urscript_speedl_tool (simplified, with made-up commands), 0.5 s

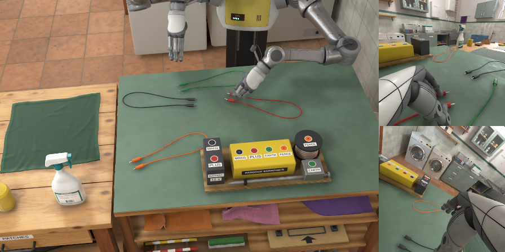R -82 1163 1456, 0 100 0, -14 0 -99, 104, tips 9 -10 133, 25 112 135, 7 113 135, -11 113 131. L 138 1432 1480, -59 79 17, 34 5 94, 8, tips 17 -33 122, 18 -68 124, 7 -47 80, -11 -43 71. Base. Camera 1459, -3 74 67, 100 4 0

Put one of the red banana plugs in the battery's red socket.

right: speedl(in_tool([0.001, -0.001, 0.000, 0.00, 0.00, 0.00]), a=5)
right: rq_move(0)
right: set_thumb([0.000, 0.000, 0.000])
right: set_index([0.000, 0.000, 0.000])
right: set_middle([0.000, 0.000, 0.000])
right: set_ring([0.000, 0.000, 0.000])
left: speedl(in_tool([-0.019, 0.002, 0.033, 0.00, 0.01, 0.02]), a=5)
left: rq_move(235)
left: set_thumb([0.000, 0.000, 0.000])
left: set_index([0.000, 0.000, 0.000])
left: set_middle([0.000, 0.000, 0.000])
left: set_ring([0.000, 0.000, 0.000])
set_base([0.000, 0.000, 0.000])
